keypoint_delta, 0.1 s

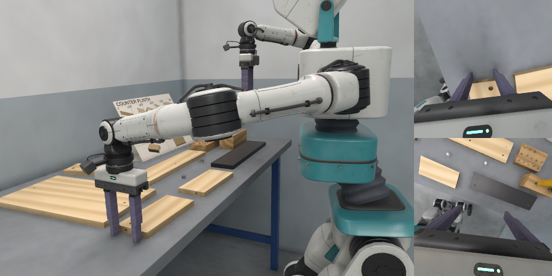R 162 134 1387, 0 100 0, 26 0 97, 128. L -213 405 773, 0 100 0, -88 0 48, 60. Base. Camera 420, -1 21 98, 100 3 0

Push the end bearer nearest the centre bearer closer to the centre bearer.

R500500500 L505500509499501499499501499
